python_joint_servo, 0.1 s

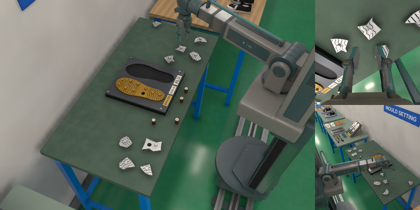R joints 7 95 58 58 1 -95 22, 618 -71 967, 0 1 -100, -50 -87 -1, 33. Torso joints 659. Base. Camera -13 1063 2009, 36 -50 -79, -82 -58 -1
arm.servo_j([0.129, 1.651, 0.058, 0.058, 0.012, -1.654, 0.391])
arm.gripper.move(0.033)
torso.move(0.659)
base.move(0.000, 0.000, 0.000)

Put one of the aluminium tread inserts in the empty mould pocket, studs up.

arm.servo_j([0.278, 1.619, 0.054, 0.054, -0.002, -1.623, 0.214])
